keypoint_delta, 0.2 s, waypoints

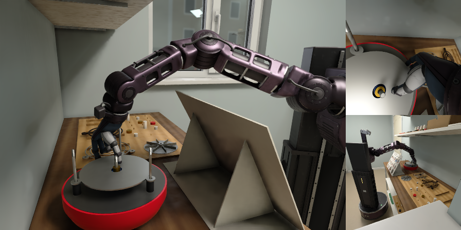R -164 272 550, 25 95 -16, -82 30 48, 41, tips 12 3 105, 13 76 105, 6 37 60, -8 34 53, -18 33 48. Base. Camera 375, 1 25 97, 100 -2 0

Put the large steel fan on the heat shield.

R496447503505498499497501504t500499500i500500500m499500503r500499503l501500501 B500500500
